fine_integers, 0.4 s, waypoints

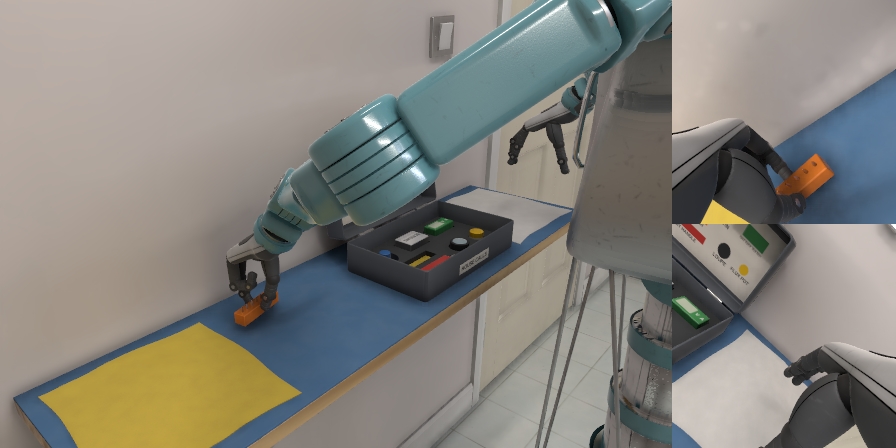R 368 -289 138, 0 0 -100, 100 0 0, 96, tips 15 -12 123, 21 106 124, 4 106 125. L 514 372 34, 0 0 -100, -97 -25 0, 7, tips 16 -30 123, 16 -62 124, 7 -43 68. Base. Camera -137 835 488, 65 -65 -38, -72 -70 -3
36803,-28859,13785,-22206,-22205,26,9600,1511,-1209,12306,2121,10567,12424,405,10635,12531,51415,37194,3419,-24872,19174,10,734,1556,-3041,12337,1636,-6209,12440,667,-4341,6849,0,0,0

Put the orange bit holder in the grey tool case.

36794,-28871,13786,-22205,-22205,22,9600,1500,-1198,12309,2123,10560,12426,403,10630,12534,49010,29534,8045,-24390,19752,-12,0,1663,-4289,11954,1752,-4957,12033,669,-4344,6502,-15,24,-1
